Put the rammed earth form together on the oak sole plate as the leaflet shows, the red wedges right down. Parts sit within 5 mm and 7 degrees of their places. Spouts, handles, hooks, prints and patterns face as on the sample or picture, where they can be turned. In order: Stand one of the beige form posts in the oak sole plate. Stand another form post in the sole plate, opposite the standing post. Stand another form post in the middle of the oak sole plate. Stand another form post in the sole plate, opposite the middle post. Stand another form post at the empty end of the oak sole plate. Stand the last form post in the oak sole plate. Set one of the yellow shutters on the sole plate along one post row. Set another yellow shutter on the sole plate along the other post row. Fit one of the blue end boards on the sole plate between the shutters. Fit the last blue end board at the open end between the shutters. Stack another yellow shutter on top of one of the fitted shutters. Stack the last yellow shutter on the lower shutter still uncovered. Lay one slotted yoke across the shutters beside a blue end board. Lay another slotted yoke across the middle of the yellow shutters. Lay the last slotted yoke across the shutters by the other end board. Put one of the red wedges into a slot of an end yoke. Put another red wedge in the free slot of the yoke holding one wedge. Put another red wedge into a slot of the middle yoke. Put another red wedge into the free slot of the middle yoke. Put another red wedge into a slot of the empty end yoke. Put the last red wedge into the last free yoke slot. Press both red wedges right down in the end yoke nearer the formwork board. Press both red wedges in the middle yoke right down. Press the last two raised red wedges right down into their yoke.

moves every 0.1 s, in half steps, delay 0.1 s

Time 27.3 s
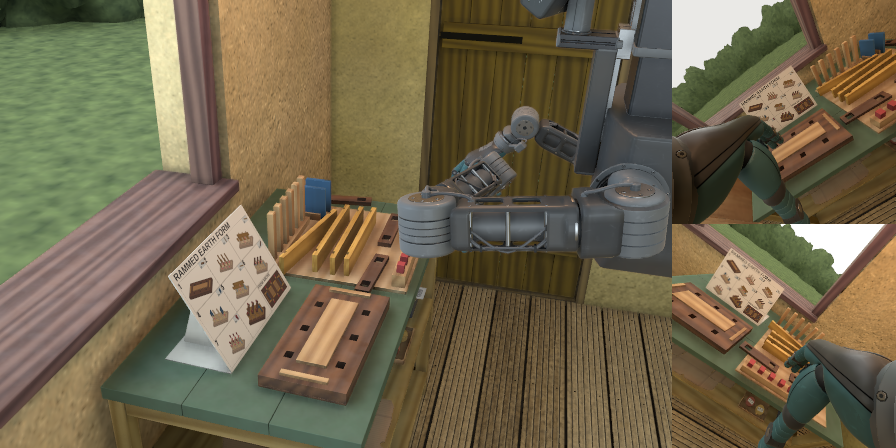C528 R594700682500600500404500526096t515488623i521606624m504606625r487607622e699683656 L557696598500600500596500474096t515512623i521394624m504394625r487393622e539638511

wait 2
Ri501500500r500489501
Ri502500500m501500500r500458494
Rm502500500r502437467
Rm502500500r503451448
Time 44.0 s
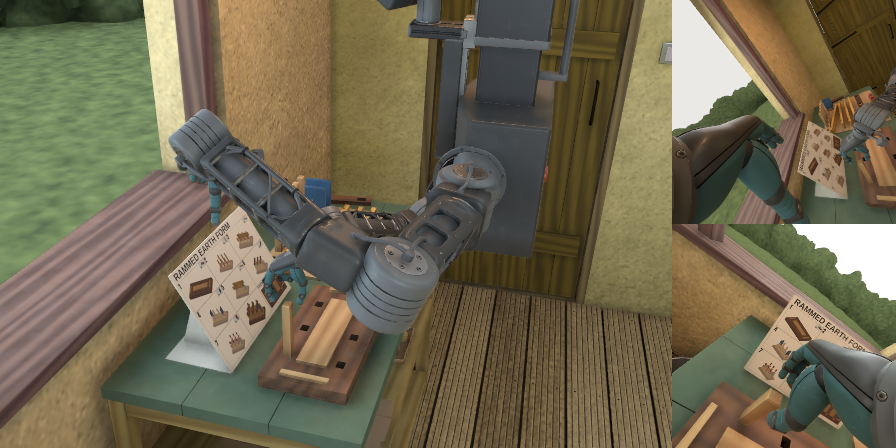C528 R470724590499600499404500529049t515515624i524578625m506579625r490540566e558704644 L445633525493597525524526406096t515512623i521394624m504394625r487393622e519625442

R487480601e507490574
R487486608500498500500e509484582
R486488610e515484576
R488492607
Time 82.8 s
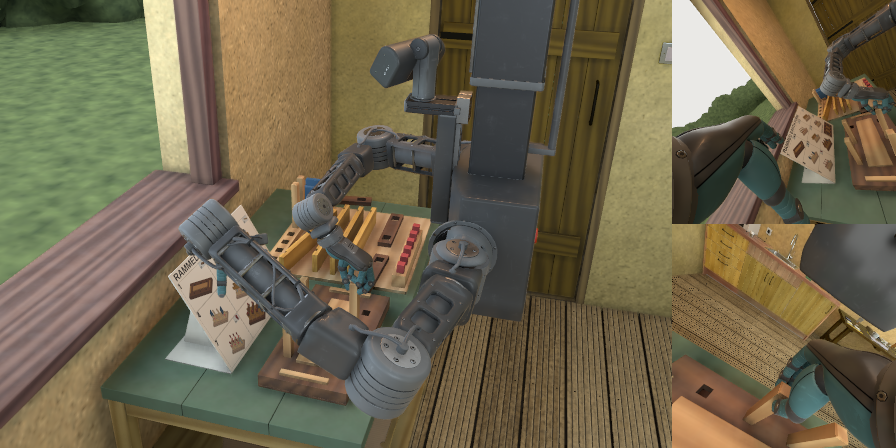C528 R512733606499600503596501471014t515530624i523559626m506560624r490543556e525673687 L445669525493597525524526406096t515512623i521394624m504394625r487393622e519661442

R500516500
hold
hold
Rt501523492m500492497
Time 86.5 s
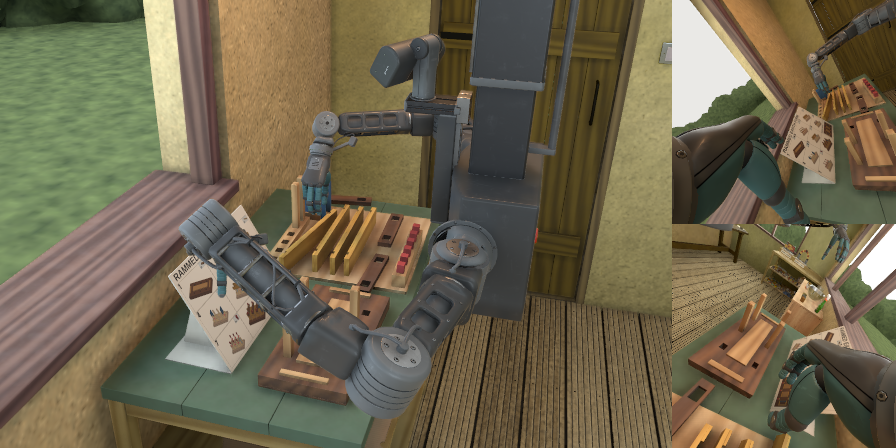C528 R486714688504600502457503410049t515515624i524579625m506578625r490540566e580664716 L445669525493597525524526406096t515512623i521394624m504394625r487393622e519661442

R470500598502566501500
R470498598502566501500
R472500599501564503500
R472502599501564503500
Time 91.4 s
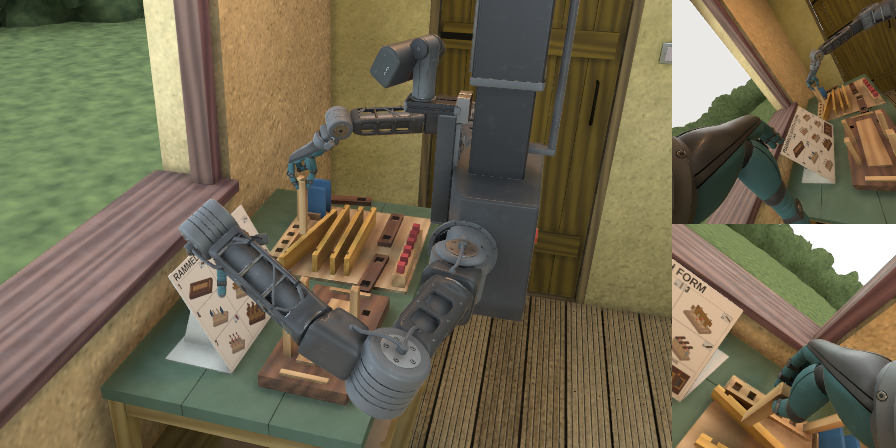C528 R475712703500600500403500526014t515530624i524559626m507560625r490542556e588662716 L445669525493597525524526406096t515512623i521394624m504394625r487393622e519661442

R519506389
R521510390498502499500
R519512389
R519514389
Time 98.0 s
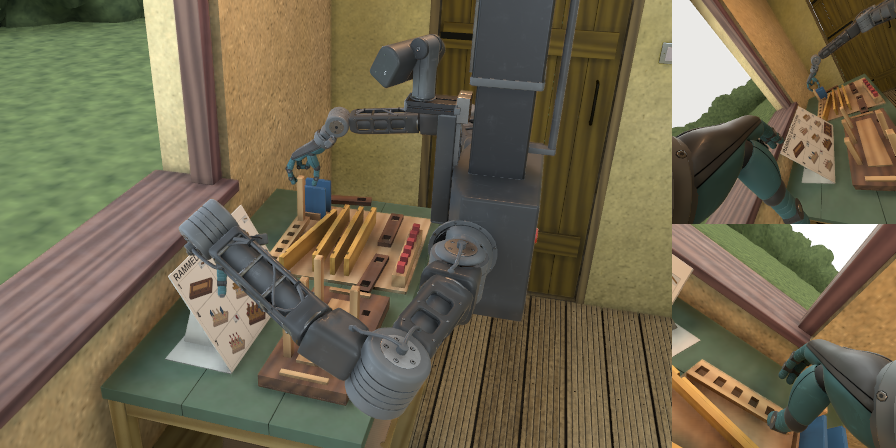C528 R471721747501600499403501526049t515514624i523579625m507579625r490540566e580664716 L445669525493597525524526406096t515512623i521394624m504394625r487393622e519662442

R485508600502498501500e438506493
R489514591e434512488
R492516571
R496516547
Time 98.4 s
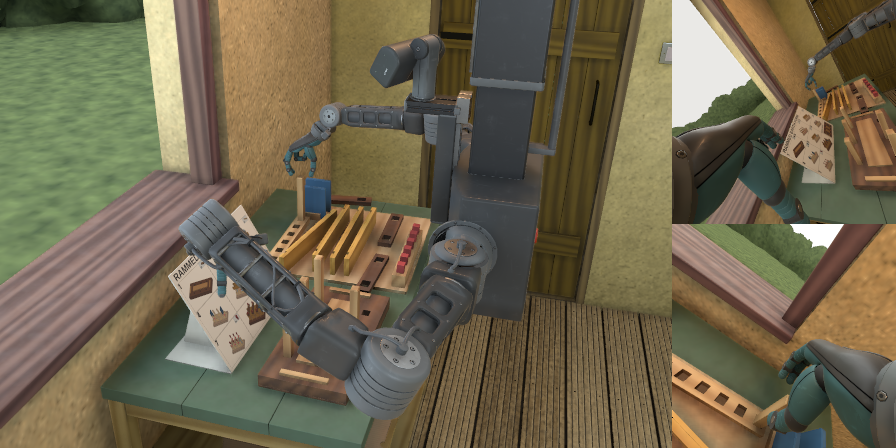C528 R468723764500600499403501525049t515514624i523579625m507579625r490540566e567666714 L445669525493597525524526406096t515512623i521394624m504394625r487393622e519662442

R497512527
hold
hold
R502500501
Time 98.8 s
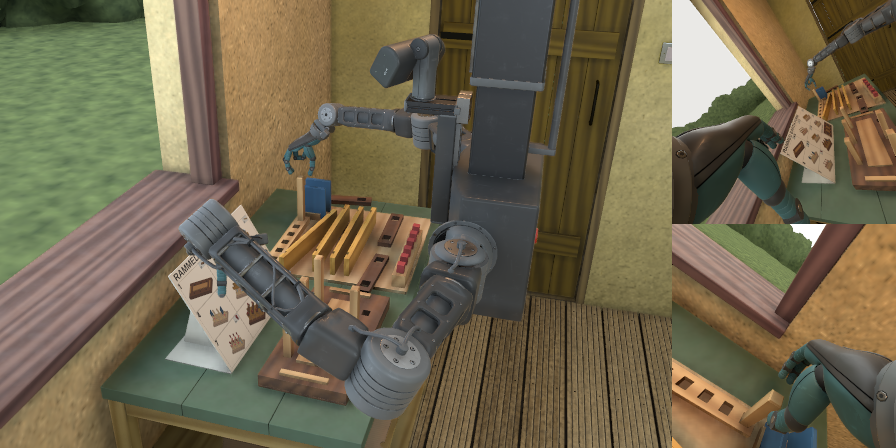C528 R467725769500600499403500525049t515514624i523579625m507579625r490540566e563667713 L445669525493597525524526406096t515512623i521394624m504394625r487393622e519662442

hold
hold
hold
R501520503t500505500i500495500m500495500
R501538503
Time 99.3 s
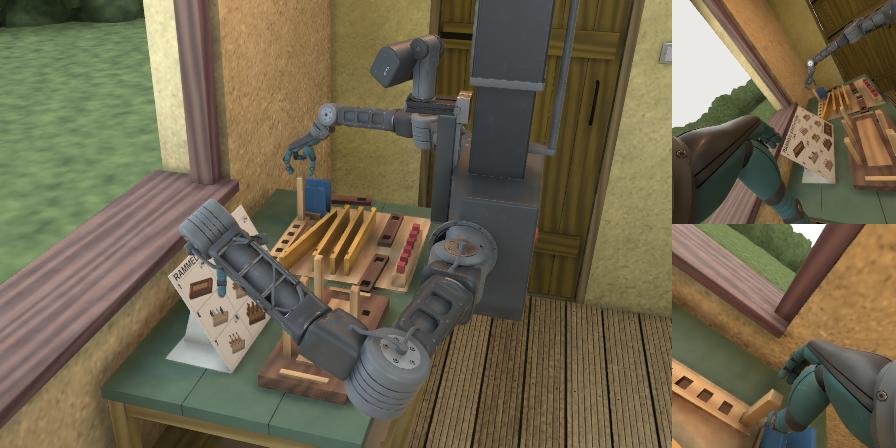C528 R467726769500600499403500525047t515515624i523577625m507577625r490540566e563668713 L445669525493597525524526406096t515512623i521394624m504394625r487393622e519662442

R500544500501498498500t500505500i500495500m500495500
R498534499t500504500i500496500m500495500
R500520500t500504500i500496500m500495500
Rt500504500i500496500m500495500
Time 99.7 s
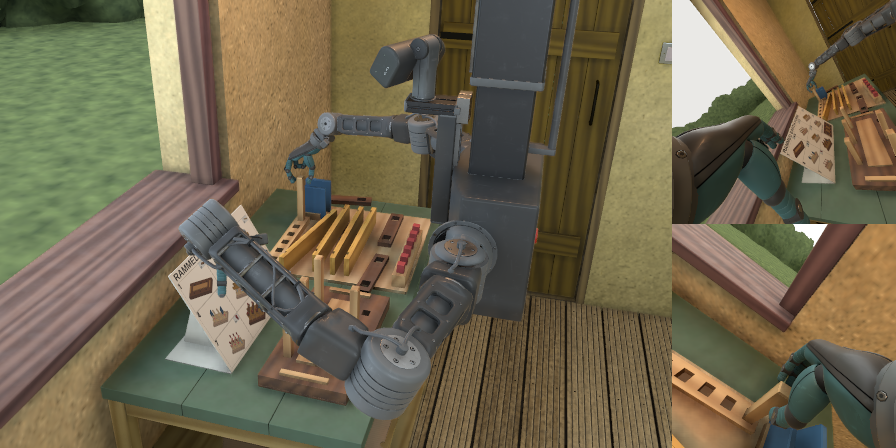C528 R468734769501600500403501524033t515522624i523570625m507570625r490540566e561671712 L445669525493597525524526406096t515512623i521394624m504394625r487393622e519662442

Rt500504500i500496500m500495500
Rt500504500i500496500m500495500
Rt499504500i500496500m500495500
Rt499504500i500496500m500495500
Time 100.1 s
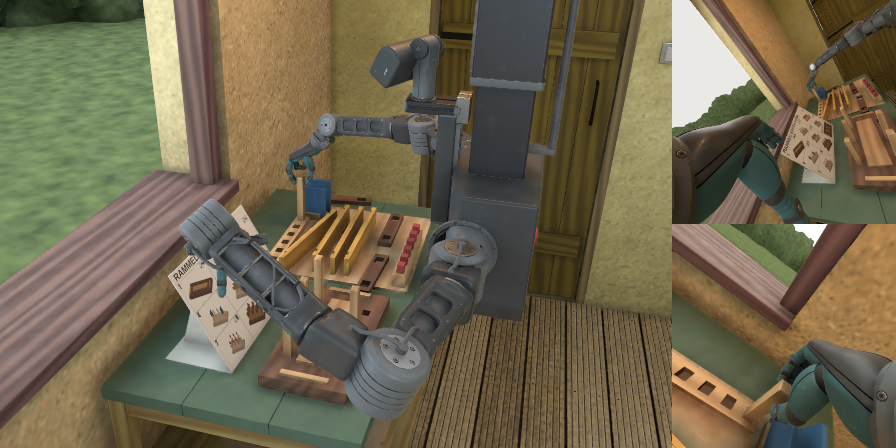C528 R468734769501600500403501524024t515526624i523566625m507564625r490540566e562671712 L445669525493597525524526406096t515512623i521394624m504394625r487393622e519662442

Rt500504500i500496500m500495500
Rt500504500i500496500m500495500
Rt500499500i500495500m500499500
Ri500495500
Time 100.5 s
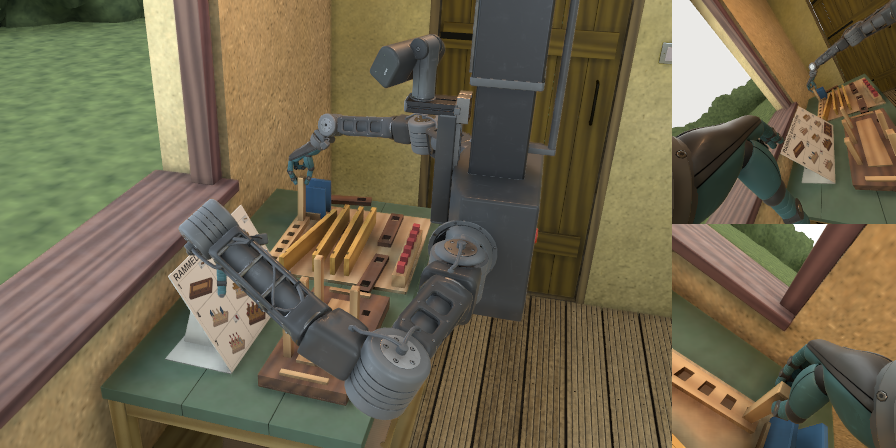C528 R468734769501600500403501524018t515528625i524561625m507560626r490540566e562671712 L445669525493597525524526406096t515512623i521394624m504394625r487393622e519662442

Rt500505499i500499500m499497499
R500490500t501515496i499497498m499493497r500501498
R500470500t502523493i499493497m499490496r500500497
R502450494t503524492i498490496m499488495r500500497
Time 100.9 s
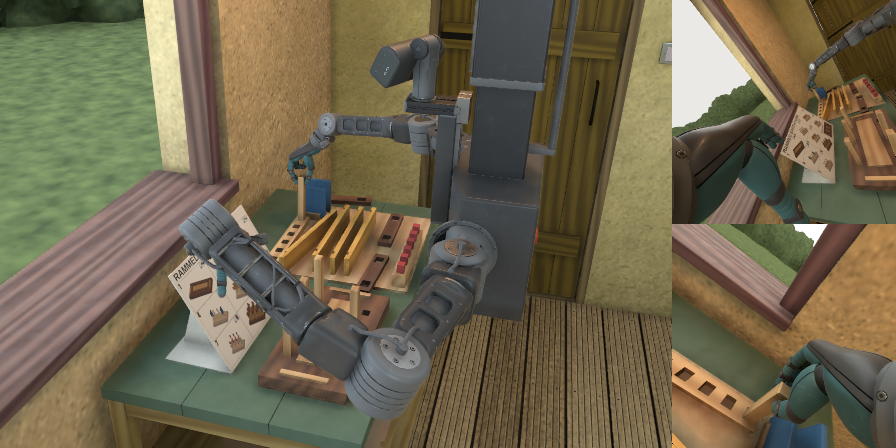C528 R468731769501600500403501524015t515530624i523560625m506559626r490540565e562670712 L445669525493597525524526406096t515512623i521394624m504394625r487393622e519662442

R506440480500496500500t502523492m499488494r500500497
R514438459500486500500r500500497e552470515
R525442433500472500500r500500497e566472512
R531452415500458500500r500500497
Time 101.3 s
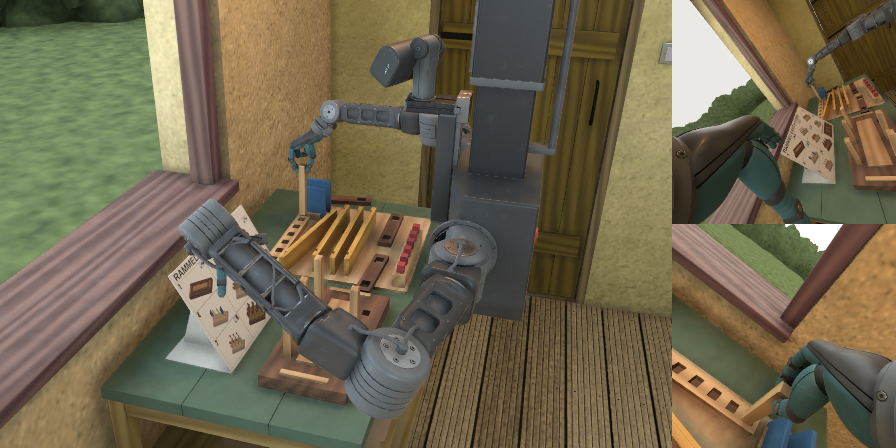C528 R471718761501600500401501514014t515530624i523561625m505559625r490540561e572664715 L445669525493596525524526407096t515512623i521394624m504394625r487393622e519661442

R533464409498446499500
R533470409498438499500r500501497
R531476411498434499500
R531482411498434499500
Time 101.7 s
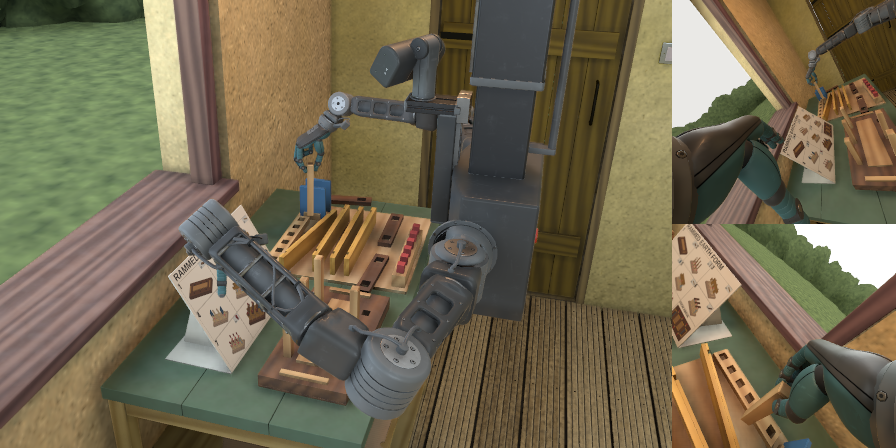C528 R478712742501600501404501472014t515530624i523561625m505559625r490541557e583663716 L445669525493597525524526406096t515512623i521394624m504394625r487393622e519661442

R533486409498434499500t501522492i499489496r500501499
R533488409498434499500
R531488408498432499500
R531490408498432499500r500501499
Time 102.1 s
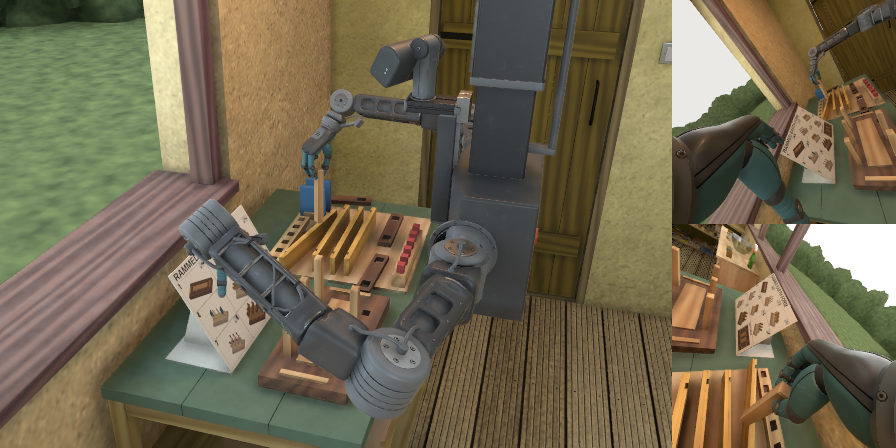C528 R485709723501600501428502431014t515530624i523560625m505559625r490542556e586664716 L445669525493597525524526406096t515512623i521394624m504394625r487393622e519661442

R531494408498434499500
R533496409498434499500e492494497
R533496409498434499500e487494499
R531498408498434499500e484496499
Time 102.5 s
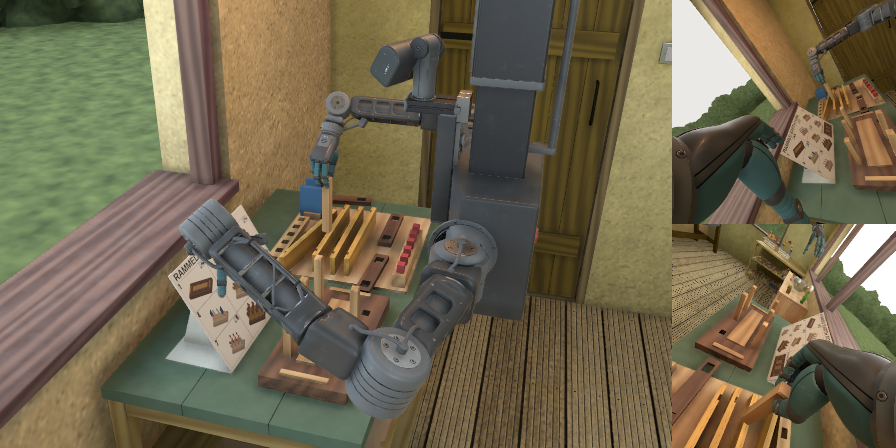C528 R494708702501600502473502404014t515530624i523560625m505559625r490543555e585663716 L445669525493597525524526406096t515512623i521394624m504394625r487393622e519661442

R531500408498434499500e479498499
R531500408498434499500
R533504409498434499500
R534506407499436497500
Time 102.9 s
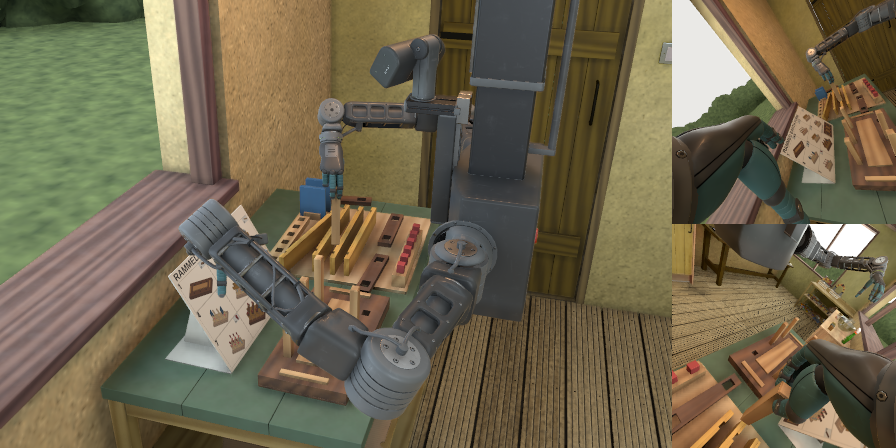C528 R500708685500600502516501401014t515530624i523560625m505559625r490543555e580663716 L445669525493597525524526406096t515512623i521394624m504394625r487393622e519662442

R533506409499436497500
R531506408498436499500
R531510411498436499500
R531512411498436499500e444496487
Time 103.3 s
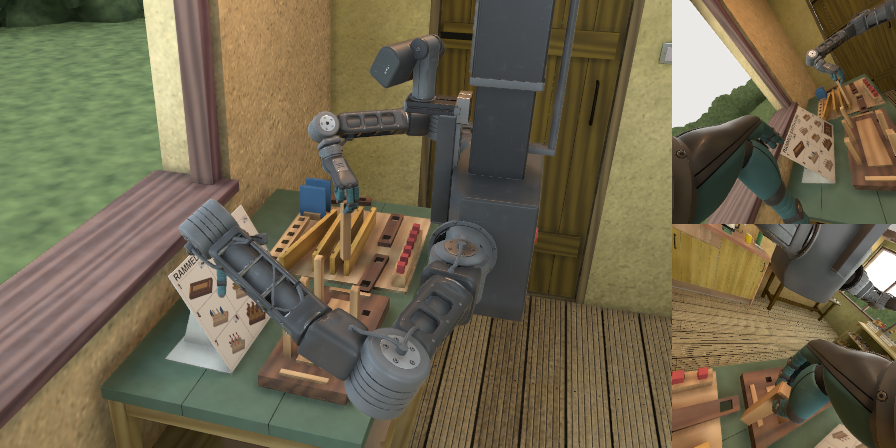C528 R507709666500600501559501419014t515530624i523560625m505559625r490543555e572663715 L445669525493597525524526406096t515512623i521394624m504394625r487393622e519662442

R531516411498434499500e440492485
R533520409498436499500 Le502498501
R534526407498440499500
R533532409498450499500t500522492
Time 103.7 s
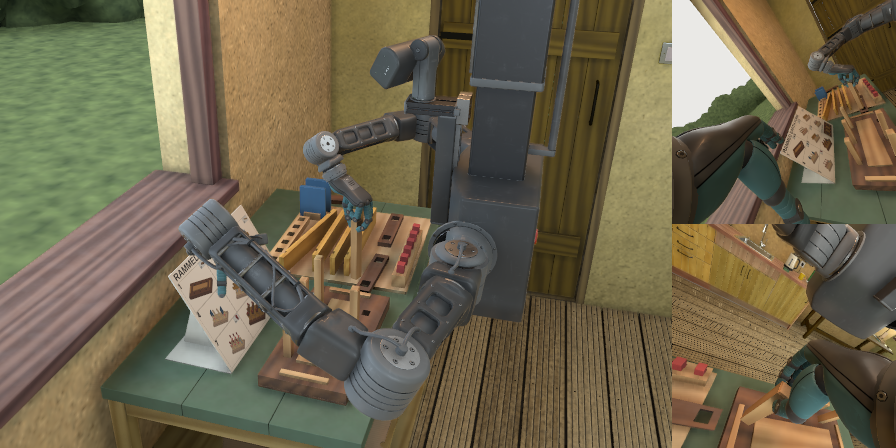C528 R515714644500600501591500459014t515530624i523560625m505559625r490543555e558662711 L445669525493597525524526406096t515512623i521394624m504394625r487393622e519661442

R528542420500466500500
R522540440500480500500
R514536464500490500500
R506524483
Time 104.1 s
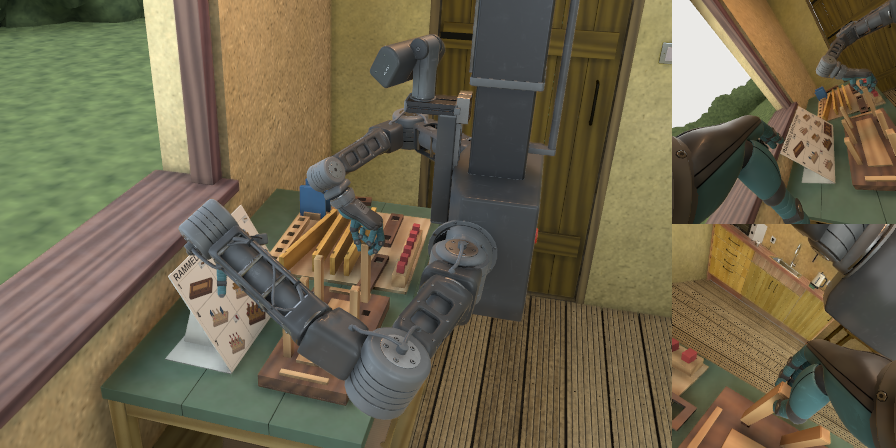C528 R520722634500600501596500472014t514530624i523560625m505559625r490543555e548666706 L445669525493597525524526406096t515512623i521394624m504394625r487393622e519661442

R502512494
hold
hold
hold
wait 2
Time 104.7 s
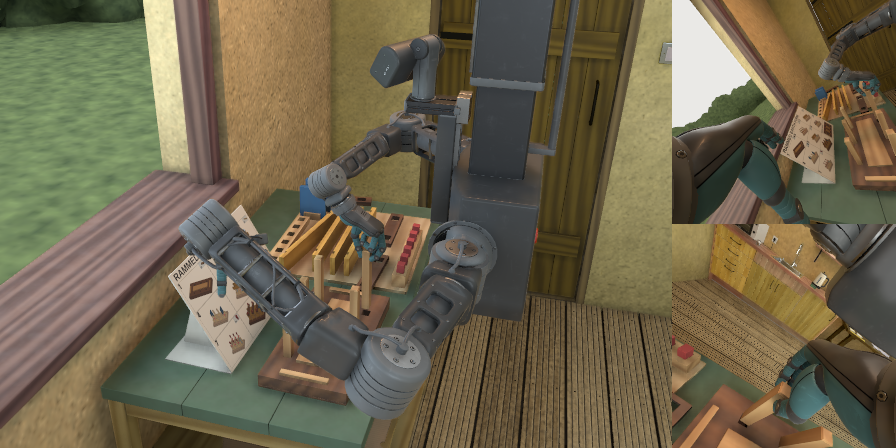C528 R520723633500600501596500472014t514530624i523560625m505559625r490543555e547667706 L445669525493597525524526406096t515512623i521394624m504394625r487393622e519661442

hold
R502512501499496502500
R503524499499494502500
R504526498
R501524498
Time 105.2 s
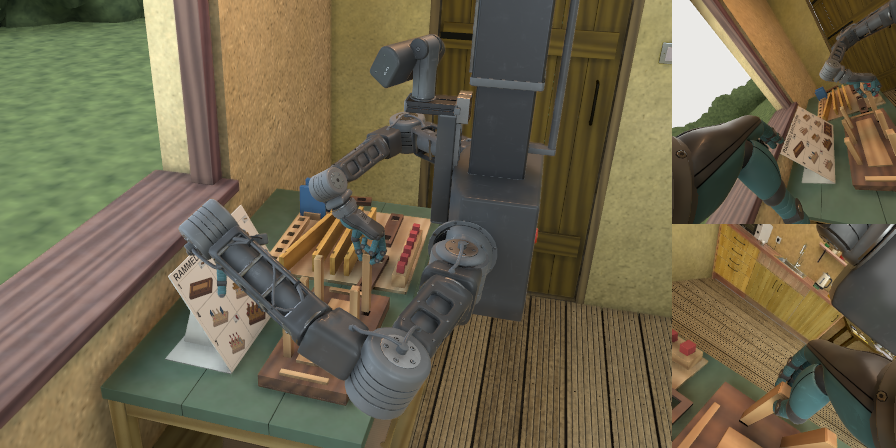C528 R520727633500600500597500475014t514530624i523560625m505559625r490543555e547668706 L445669525493597525524526406096t515512623i521394624m504394625r487393622e519661442

R499526502
R499532502
R500532500
R501526498
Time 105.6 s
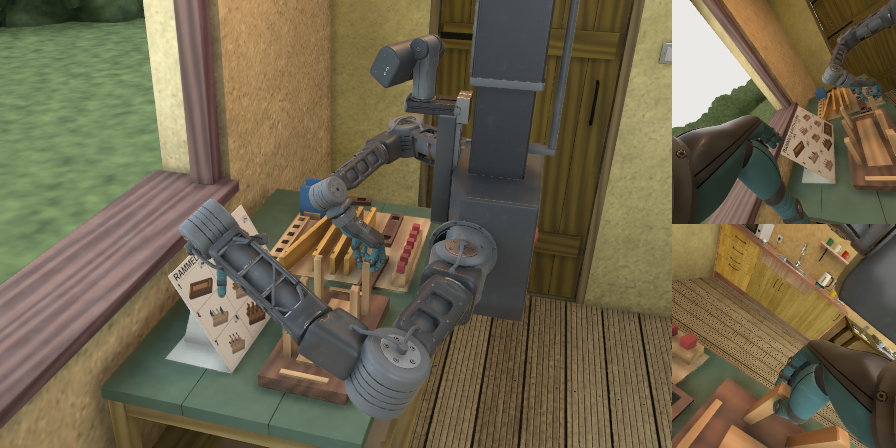C528 R520734633500600500597500475014t514530624i523560625m505559625r490543555e547671705 L445669525493597525524526406096t515512623i521394624m504394625r487393622e519661442

R500514500
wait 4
R500502500t501511497i499495498m500493497
Rt500501500i500499500m500499500
Rt500498500i500502500m500502500
